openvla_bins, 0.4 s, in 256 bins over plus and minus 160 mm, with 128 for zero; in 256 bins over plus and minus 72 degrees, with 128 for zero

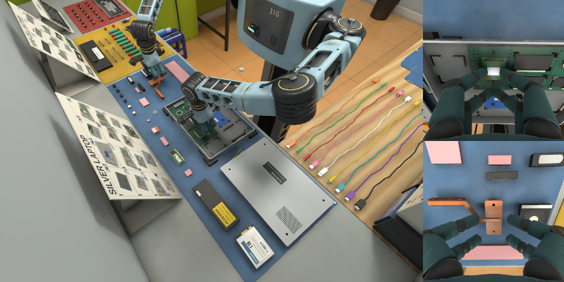R -256 -298 1044, 2 54 84, -60 -66 44, 38, tips 19 -27 112, 19 27 112, -19 27 112, -19 -27 112. L -28 -56 882, 9 50 86, -60 -66 45, 19, tips 19 17 131, 19 -17 132, -19 -6 128, -19 6 128. Base. Camera 750, -2 -55 -84

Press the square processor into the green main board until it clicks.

128 128 128 128 128 128 87 128 128 128 128 128 128 128 128 128 128 128 128 128 131 133 128 128 128 8 128 128 128 128 128 128 128 128 128 128 128 128 128 128 128
